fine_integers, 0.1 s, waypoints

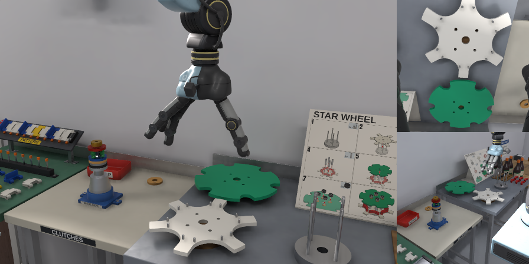R 495 -403 320, 0 0 -100, 0 100 0, 152, tips 0 -93 176, 30 124 157, 0 90 178, -30 124 157. Base. Camera -260 -703 595, 88 37 -29, 39 -92 1
49495,-40340,32049,4,31412,9,15230,0,-9270,17593,3034,12400,15700,0,9012,17823,-3034,12400,15700,0,0,0

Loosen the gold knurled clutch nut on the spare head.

51152,-36703,31322,6354,30762,-37,13701,0,-7980,17628,3034,12456,15643,0,7749,17851,-3034,12456,15643,-77,0,1
